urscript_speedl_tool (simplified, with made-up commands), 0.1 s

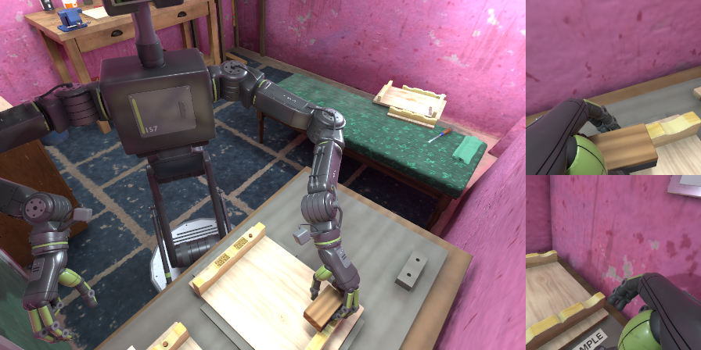R -358 620 244, 42 86 -29, -20 -22 -95, 56, tips 15 11 124, 23 82 125, 7 82 126, -10 40 66, -22 39 60. L 147 688 298, -27 89 -36, -78 1 62, 44, tips 11 -16 124, 24 -74 125, 7 -76 125, -10 -43 56, -22 -42 51. Base. Camera 797, 0 69 72, 100 -1 0

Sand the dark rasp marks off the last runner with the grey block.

right: speedl(in_tool([-0.001, -0.003, -0.004, 0.00, 0.00, 0.00]), a=5)
right: rq_move(106)
right: set_thumb([0.000, 0.000, 0.000])
right: set_index([0.000, 0.000, 0.000])
right: set_middle([0.000, 0.000, 0.000])
right: set_ring([0.000, 0.000, 0.000])
right: set_little([0.000, 0.000, 0.000])
left: speedl(in_tool([0.020, 0.220, 0.005, 0.00, 0.00, 0.00]), a=5)
left: rq_move(178)
left: set_thumb([0.000, 0.000, 0.000])
left: set_index([0.000, 0.000, 0.000])
left: set_middle([0.000, 0.000, 0.000])
left: set_ring([0.000, 0.000, 0.000])
left: set_little([0.000, 0.000, 0.000])
set_base([0.000, 0.000, 0.00])
